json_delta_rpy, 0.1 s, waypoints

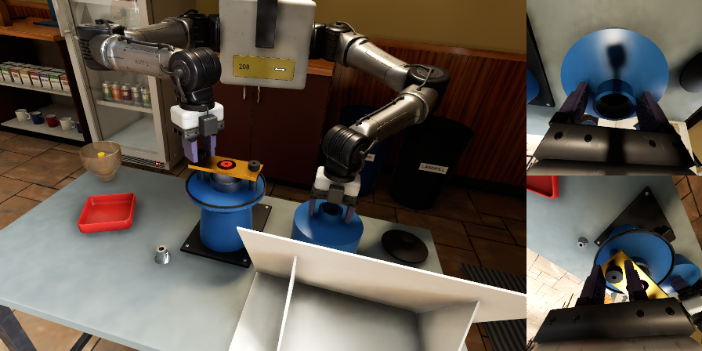R 579 -115 230, 0 0 -100, -70 71 0, 32. L 585 192 99, 0 0 -100, 22 98 0, 76. Camera 1156 25 552, -84 0 -54, -4 100 6

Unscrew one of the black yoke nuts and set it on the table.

{"right": {"position": {"x": -0.2, "y": 0.2, "z": 0.1}, "rotation": {"roll": 0.3, "pitch": 0.3, "yaw": -39.8}}, "left": {"position": {"x": -0.3, "y": 0.3, "z": 0.9}, "rotation": {"roll": 0.2, "pitch": 0.1, "yaw": -0.2}}}
